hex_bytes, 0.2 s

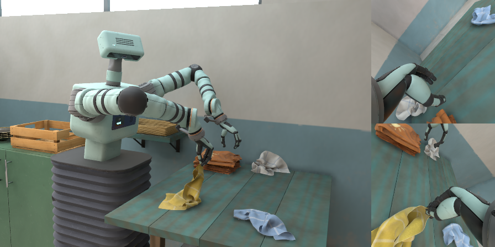R 77 376 1323, -12 99 -6, 89 13 43, 0, tips 15 37 104, 18 43 106, 4 34 103. L 216 360 1577, 0 100 0, -91 0 41, 40, tips 13 -13 104, 18 -65 105, 3 -66 105. Base. Camera 1324, 0 16 99, 100 -3 0

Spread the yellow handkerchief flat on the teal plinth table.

8268E38A882A7FE7FAFFF80080080080080080080080080080080080080080080081B800800800800800800800800800800800800
